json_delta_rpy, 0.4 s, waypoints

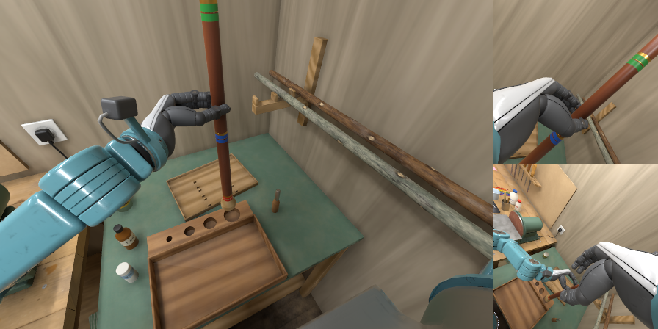R 294 -30 683, 1 1 -100, 93 36 1, 50, tips 15 15 124, 21 79 125, 4 79 126. L 448 -107 468, 14 -99 -8, -99 -14 0, 16, tips 16 -27 124, 22 -57 125, 5 -58 125. Base. Head -22 44. Camera 122 -31 638, 67 -27 -69, -38 -93 0

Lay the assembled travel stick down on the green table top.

{"right": {"position": {"x": -0.3, "y": -0.1, "z": 0.7}, "rotation": {"roll": 0.4, "pitch": 0.0, "yaw": -0.1}, "thumb": {"thumb_x": 0.1, "thumb_y": -0.3, "thumb_z": 0.0}, "index": {"index_x": 0.0, "index_y": -0.4, "index_z": 0.0}, "middle": {"middle_x": 0.0, "middle_y": -0.7, "middle_z": -0.1}}, "left": {"position": {"x": -0.1, "y": 0.1, "z": 0.6}, "rotation": {"roll": 0.6, "pitch": -0.2, "yaw": 0.6}, "grip": 0.01, "thumb": {"thumb_x": 5.8, "thumb_y": -39.1, "thumb_z": -17.1}, "index": {"index_x": -2.8, "index_y": 24.8, "index_z": -12.6}, "middle": {"middle_x": -0.2, "middle_y": 15.5, "middle_z": -8.5}}, "base": {"forward": 1.8, "left": -3.7, "turn_left": -1.6}, "head": {"pan": -0.3, "tilt": 0.4}}
